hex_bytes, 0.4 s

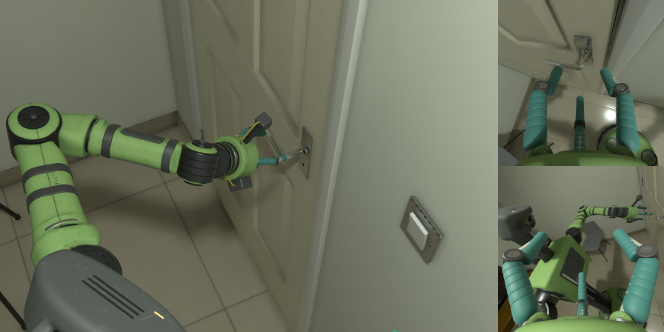R 116 708 243, -69 7 72, 73 3 69, 102. L 27 1044 799, 53 62 58, 82 -21 -54, 66. Camera 2157, -1 81 59, 100 1 0

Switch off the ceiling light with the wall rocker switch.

8008007FF80080080000179BBAE58F70079380359A
